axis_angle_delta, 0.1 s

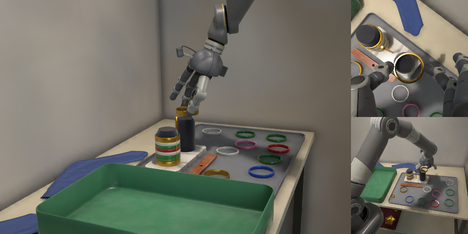R 717 -82 156, 29 30 -91, 75 -66 2, 64, tips 0 -46 176, 30 99 174, 0 41 178, -30 99 174. Camera -20 888 433, 61 -75 -25, -78 -63 -2

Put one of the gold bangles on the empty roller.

position: -0.2 1.2 -0.3; rotation: 0.30 -0.09 0.95 1.6; gripper: 4.9; thumb: 0.0 0.8 -0.1; index: 0.0 -0.3 0.1; middle: 0.0 -1.3 -0.2; ring: 0.0 -0.3 0.1
